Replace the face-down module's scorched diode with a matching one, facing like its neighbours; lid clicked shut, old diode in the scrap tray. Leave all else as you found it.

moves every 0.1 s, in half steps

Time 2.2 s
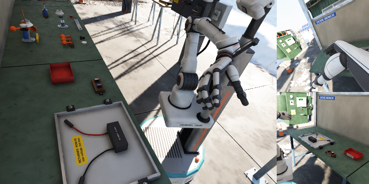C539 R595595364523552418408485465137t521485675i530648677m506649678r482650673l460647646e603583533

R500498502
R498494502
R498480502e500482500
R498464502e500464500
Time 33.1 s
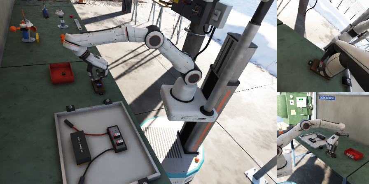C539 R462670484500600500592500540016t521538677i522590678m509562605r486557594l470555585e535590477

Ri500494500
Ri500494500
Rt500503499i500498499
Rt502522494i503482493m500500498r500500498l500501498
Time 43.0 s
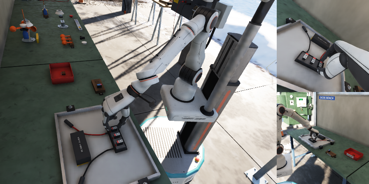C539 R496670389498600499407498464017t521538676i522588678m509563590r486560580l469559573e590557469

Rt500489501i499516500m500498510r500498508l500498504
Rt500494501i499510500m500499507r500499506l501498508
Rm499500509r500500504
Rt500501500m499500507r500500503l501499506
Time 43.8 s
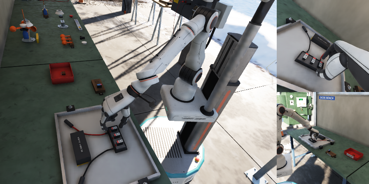C539 R496670389498600499407498464032t521529677i521604678m509562605r486557592l470555584e590557469

hold
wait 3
R502496502
R502486502
R500472500
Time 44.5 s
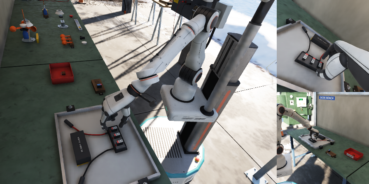C539 R496668389498600499407498464032t521529677i521604678m509562605r486557593l470555584e590556470

R494454498496498498500
R486444492494498496500
R466454480486498492500
R446474467476498488500
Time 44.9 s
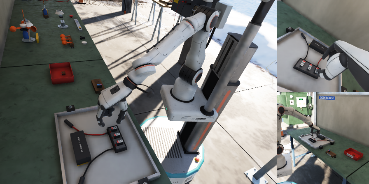C539 R491658385502600491407499463032t521529677i521604678m509562605r486557593l470555584e590556471

R434488461472498486500t500497500i500502500
R434492461470498486500
R434494463470498488500i500502500
R432498461468498488500t500496500i500504500
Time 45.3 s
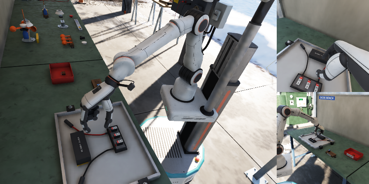C539 R479657376512596474408500461036t521527677i521606678m509562605r486557593l470555584e578560466

R429504457466500488500t500494500i500506500
R431508459468500488500t500496500i500504500
R442512467472500488500t500494500i500506500
R458518475478500492500
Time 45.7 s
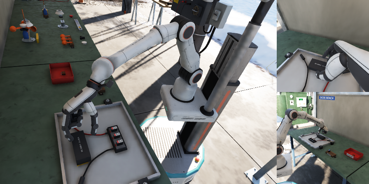C539 R465658366521587455409501459044t521522677i521612678m509562605r486557593l470555584e563569460

R480526488
R496524496494502500500
R502514502
hold
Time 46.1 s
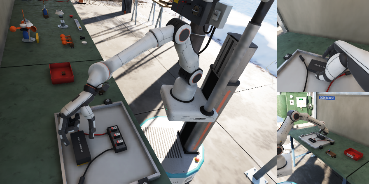C539 R462662364522584450409500459049t521518677i521615678m509562605r486557593l470555584e559572459

hold
hold
hold
R502510502500498500500
R500522502500496500500
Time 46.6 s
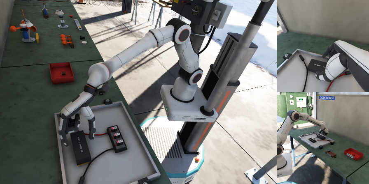C539 R462664364523584451409500459049t521518677i521615678m509562605r486557593l470555584e559572459

R500532502
R502532502500498500500
R502528504
R502522504
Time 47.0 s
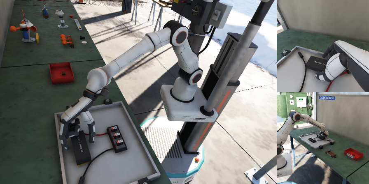C539 R462671364524584451410501457049t521518677i521615678m509562605r486557593l470555584e556574458

R502512502
hold
R502496502
Rt500506500i500497500
Rt500508500i500495500
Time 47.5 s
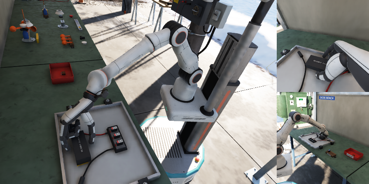C539 R462672364523584451409500458045t521521677i521613678m509562605r486557593l470555584e556575458

Ri500495500
Rt500504500i500495500
Rt500503500i500495500
Rt500503500i500495500
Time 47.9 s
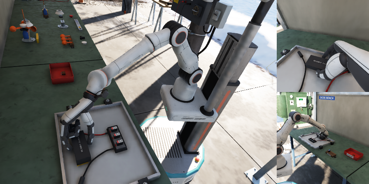C539 R462672364523584451409500458036t521527677i521607678m509562605r486557593l470555584e556575458

Rt500504500i500496500
Rt501505500i500496500
Rt501500500i500496500
Rt500504499
Rt500511498i501489498m500500496r500500497l501501497
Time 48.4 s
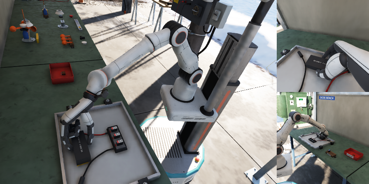C539 R462672364523584451409500458034t521529677i522604678m509562605r486557593l470555584e556575458

Rt501519497i502484497r500500496l501501496
Rt502519496i502482496m500500495r500500496
Rt502519496i502481496m500500495r500500496l501501496
Rr500500496
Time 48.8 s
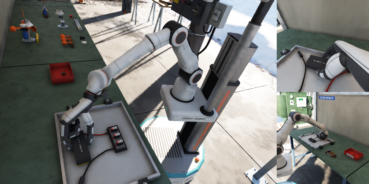C539 R462672364523584451409500458031t521531676i522603678m509562600r486557589l470556580e556575458

Rm500500496r500501496l500501497
Rm500500496r500501496l500501497
R502494502
R502478502m500500496r499501496l500501497
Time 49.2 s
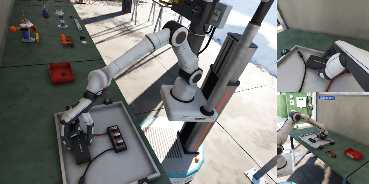C539 R462672364523584451409501458031t521531676i522603678m509562594r486558584l470558576e556575458

R506458504m500500496l500501497
R526442514500500498500
R552440527500500494500m500501497r500502498l500501498
R578454539502502490500
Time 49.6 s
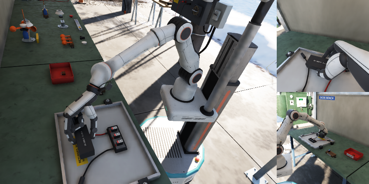C539 R468662366525583451409502458031t521531676i522603678m509563590r486559581l469559573e562569461

R597476549502502488500
R605490551502500486500
R599494549502500486500
R585504543504500488500
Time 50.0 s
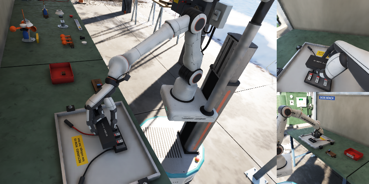C539 R486658375530582450409509460031t521531676i522603678m509563589r486560580l469560572e578560470

R564516531504498490500
R536528518
R512532506
R502522502
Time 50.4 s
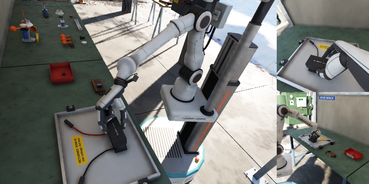C539 R498663381533581452409514460031t521531676i522603678m509563589r486560580l469560572e582558472

hold
hold
hold
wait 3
R502504502498502500500
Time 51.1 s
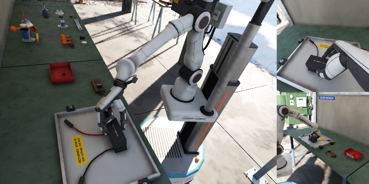C539 R498665381534581452410515460031t521531676i522603678m509563589r486560580l469560572e581558471

R502510502
R502512504
R502508504
R508504506
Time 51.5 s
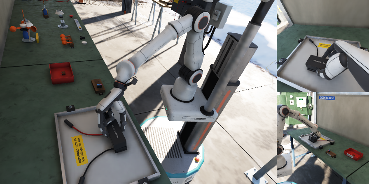C539 R498667381534580451409514460031t521531676i522603678m509563589r486560580l469560572e580559471

R514500506
R512498502
R506498494
R506498494504500502500
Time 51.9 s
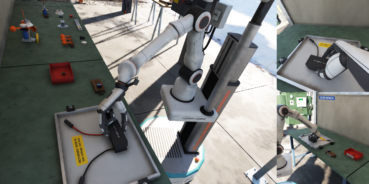C539 R499667381534580451409514461031t521531676i522604678m509563589r486560580l469560572e581558471

R506500498506498504500
R508498502500498512500
R510500504494500518500
R510502504492500516500
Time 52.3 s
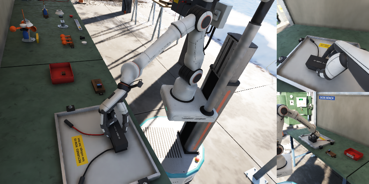C539 R500668380527583452408507460031t521531676i521604678m509563589r486560580l469560572e584557472

R506504504494500512500
R502504504496500508500
hold
hold
